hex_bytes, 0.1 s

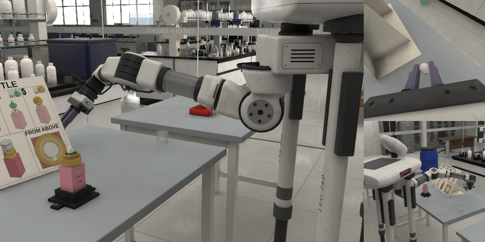R -417 341 1288, -60 71 -38, -54 -1 84, 22. Base. Camera 428, 0 25 97, 100 0 0

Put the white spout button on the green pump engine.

84370C7B377E7F4883DC1800800800
